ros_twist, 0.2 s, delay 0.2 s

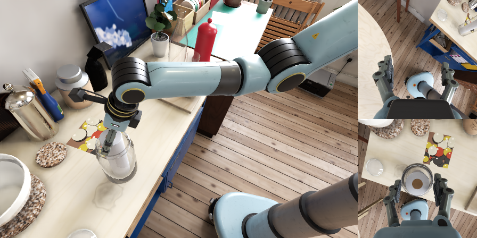R 648 -348 1021, 31 -14 -94, -39 -92 0, 76. L 487 255 1065, 44 -40 -80, -27 -91 30, 104. Camera 603 -40 1482, -27 -55 -79, -94 32 10

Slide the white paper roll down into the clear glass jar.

right_twist: {linear: {x: -0.084, y: 0.037, z: 0.173}, angular: {x: 0.00, y: 0.00, z: 0.00}}
right_gripper: {position: 0.104}
left_twist: {linear: {x: 0.000, y: 0.000, z: 0.000}, angular: {x: 0.00, y: 0.00, z: 0.00}}
left_gripper: {position: 0.104}
